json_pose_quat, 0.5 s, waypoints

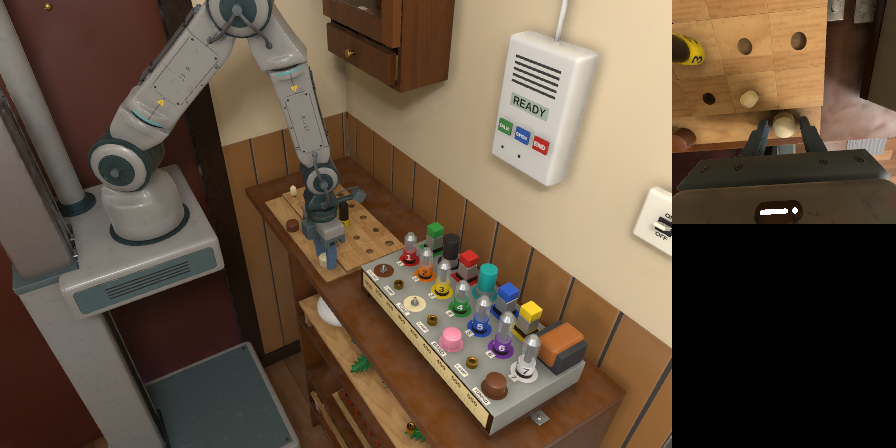R 389 -162 18, 0 0 -100, 2 -100 0, 45. Base. Camera 39 -954 776, 34 72 -61, 88 -46 -5
{"arm": {"position": [0.389, -0.162, 0.018], "rotation": [0.001, 1.000, 0.008, 0.002], "gripper": 0.045}, "base": [0.000, 0.000, 0.000]}

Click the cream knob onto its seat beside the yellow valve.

{"arm": {"position": [0.390, -0.165, 0.034], "gripper": 0.000}}
